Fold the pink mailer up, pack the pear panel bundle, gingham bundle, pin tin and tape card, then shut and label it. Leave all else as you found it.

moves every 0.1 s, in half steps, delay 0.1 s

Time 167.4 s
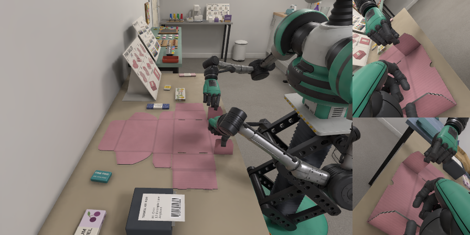C533 R544619458498599483498483401010t517532602i517570608m506543575r490541566l479539559e614596524 L543619403499598518498518402009t516467601i517430608m506457575r490460567l479461560e609607339

R497520505t500493504i500495500 L497514496501500498500t500506502i501505500
R499506506i500495500 L500506496i501505500
R502506505i500495500 L503506495i501505500
R500508504i501495500 L500508496i500505500
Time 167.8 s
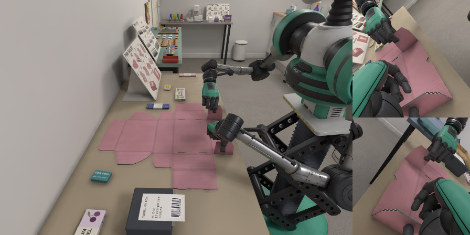C533 R543623459500599483498483401014t517525607i518564608m506543575r490541566l479539559e615597524 L542624401500598517498517402014t517475606i518436608m506457575r490460567l479461560e610607339

Ri501495500 L499506497i500505500
Ri501495500 Li500505500
Ri500495500 Li501505500
R503500499i500495500 L503500499i501505500
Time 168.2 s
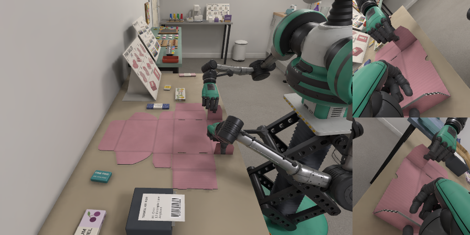C533 R543624460500599483498483402012t517524607i519558608m506543575r490541566l479539559e615596524 L542625401500598518498518402012t517477606i518442608m506457575r490460567l479461560e611607338

R512500493i500495500 L511500492i501505500
R523500484t500502499i500499499 L521500483t500499500i500501500
R527500480t500504499i500498498m500500498r500500499l500500499 L527500480t500496499i500502498m500500498r500500498l500500499
R527500480t501507498i501496497m500500497r500500497l500500497 L529500481t501493498i501503496m500500497r500500497l501500497
